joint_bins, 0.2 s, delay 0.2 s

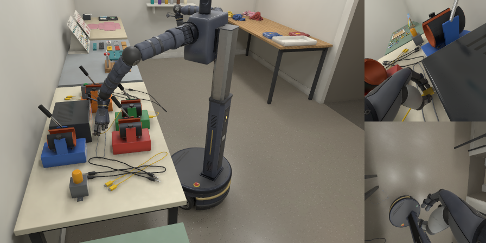R joints 92 70 -89 96 -80 105 -65, 441 -372 1132, -23 63 -74, -14 -78 -61, 28, tips 15 25 124, 24 68 125, 6 68 126, -10 40 66, -21 39 60. L joints 68 72 -122 73 -119 62 -18, 335 678 844, 16 15 -98, 68 -73 0, 13, tips 15 -33 124, 24 -61 125, 6 -61 125, -10 -43 56, -22 -42 51. Torso joints 829. Base. Camera -699 1556 1711, 42 -75 -52, -86 -51 4

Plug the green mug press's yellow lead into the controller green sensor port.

128 128 128 128 128 128 128 75 128 128 128 128 128 128 128 128 128 128 128 128 128 128 128 127 126 129 123 131 127 124 0 128 128 128 128 128 128 128 128 128 128 128 128 128 128 128 128 128 128 128
